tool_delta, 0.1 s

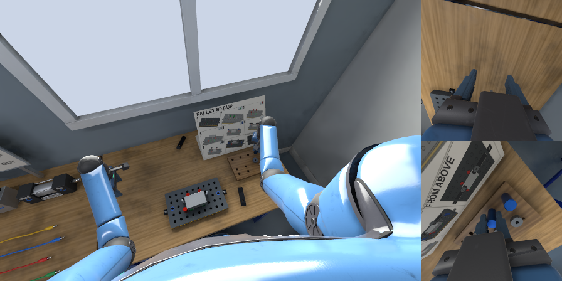R 271 839 529, 0 100 0, 94 0 -35, 21. L -437 779 278, 0 100 0, -32 0 95, 66. Base. Camera 901, 0 82 58, 100 0 0

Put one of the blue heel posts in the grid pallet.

R496496480500500500479 L500500500
